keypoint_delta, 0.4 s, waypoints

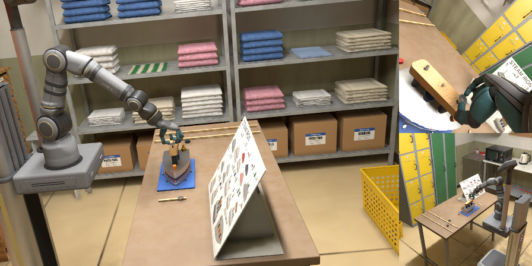R -155 578 1390, 0 100 0, 100 0 0, 9, tips 15 24 91, 15 53 91, 5 37 56. Base. Camera 728, -3 36 93, 100 9 0

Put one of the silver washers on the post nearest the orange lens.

R500506500508500501491500501t500503499i501496498m500500500 B500500500
